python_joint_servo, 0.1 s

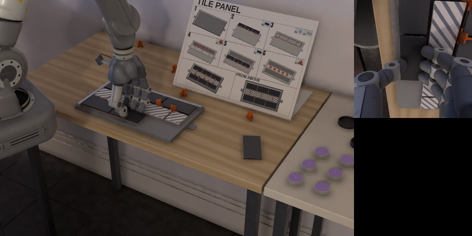R joints -9 24 -2 134 -5 25 -21, 432 46 44, 0 0 -100, 93 36 0, 26, tips 0 -25 176, 30 24 178, 0 24 178, -30 24 178. Torso joints 746. Base. Camera -239 -1129 906, 49 67 -56, 80 -60 -2
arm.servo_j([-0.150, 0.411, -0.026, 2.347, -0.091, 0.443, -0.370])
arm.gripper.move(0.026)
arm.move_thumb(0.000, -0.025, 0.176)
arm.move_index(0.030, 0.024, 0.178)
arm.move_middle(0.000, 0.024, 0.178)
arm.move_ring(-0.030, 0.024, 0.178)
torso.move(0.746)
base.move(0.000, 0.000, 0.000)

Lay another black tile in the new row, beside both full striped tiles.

arm.servo_j([-0.150, 0.414, -0.026, 2.346, -0.090, 0.440, -0.369])
arm.gripper.move(0.022)
arm.move_thumb(0.000, -0.025, 0.175)
arm.move_index(0.030, 0.025, 0.178)
arm.move_middle(0.000, 0.025, 0.177)
arm.move_ring(-0.030, 0.025, 0.178)
